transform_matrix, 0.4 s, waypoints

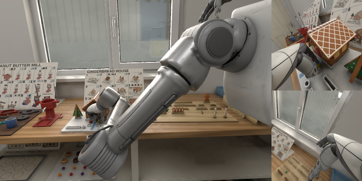R 539 -53 1395, 17 28 -94, 98 4 19, 104, tips 9 -10 133, 25 112 135, 7 113 135, -11 113 131. L 537 561 878, 33 -8 -94, -49 -87 -10, 7, tips 16 -33 134, 18 -64 135, 7 -48 68, -11 -47 60. Base. Camera -309 477 1281, 95 -15 -27, -16 -99 -2
right matrix: -0.093 0.980 0.174 0.539 0.960 0.041 0.279 -0.053 0.266 0.193 -0.944 1.395; gripper: 0.104; thumb: 0.009 -0.010 0.133; index: 0.025 0.112 0.135; middle: 0.007 0.113 0.135; ring: -0.011 0.113 0.131
left matrix: 0.810 -0.488 0.326 0.537 -0.492 -0.867 -0.076 0.561 0.320 -0.099 -0.942 0.878; gripper: 0.007; thumb: 0.016 -0.033 0.134; index: 0.018 -0.064 0.135; middle: 0.007 -0.048 0.068; ring: -0.011 -0.047 0.060
base: 0.000 0.000 0.000

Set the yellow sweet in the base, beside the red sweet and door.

right matrix: -0.093 0.980 0.175 0.539 0.959 0.041 0.279 -0.053 0.266 0.193 -0.944 1.395
left matrix: 0.810 -0.488 0.326 0.532 -0.492 -0.867 -0.076 0.562 0.320 -0.099 -0.942 0.891; gripper: 0.025; thumb: 0.014 -0.021 0.134; index: 0.017 -0.077 0.135; middle: 0.007 -0.047 0.074; ring: -0.011 -0.044 0.067
base: 0.000 0.000 0.001
